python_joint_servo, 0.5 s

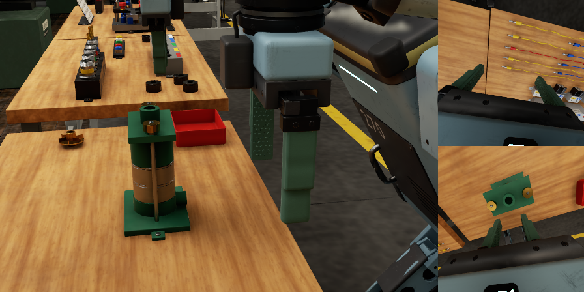R joints 157 23 -104 88 -57 93 67, 498 -98 296, -1 1 -100, -9 -100 0, 42. L joints 19 119 30 97 121 -102 20, 419 458 327, 0 0 -100, 0 100 0, 110. Torso joints 361. Base. Camera 520 867 516, -12 -92 -37, -99 13 -1
right.servo_j([2.732, 0.406, -1.814, 1.540, -0.989, 1.618, 1.165])
right.gripper.move(0.042)
left.servo_j([0.335, 2.072, 0.522, 1.686, 2.105, -1.777, 0.355])
left.gripper.move(0.110)
torso.move(0.361)
base.move(0.000, 0.000, 0.000)

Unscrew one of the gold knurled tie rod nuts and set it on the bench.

right.servo_j([2.701, 0.498, -1.892, 1.576, -1.042, 1.564, 2.149])
left.servo_j([0.336, 2.074, 0.523, 1.685, 2.106, -1.779, 0.354])
torso.move(0.360)
